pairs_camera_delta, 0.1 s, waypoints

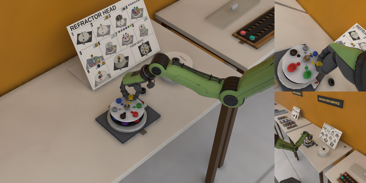R -26 19 1692, -3 71 70, -93 -28 25, 15, tips 15 31 124, 23 61 125, 6 61 125, -10 43 56. Base. Camera 1286, 1 -71 -70

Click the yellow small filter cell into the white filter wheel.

position x=-1 y=+2 z=+0 grip=-15 thumb thumb_x=-1 thumb_y=+16 thumb_z=-5 index index_x=-1 index_y=-7 index_z=-2 middle middle_x=-1 middle_y=-8 middle_z=-3 ring ring_x=+0 ring_y=+0 ring_z=+0 | base forward=+0 left=+0 turn_left=+0.0
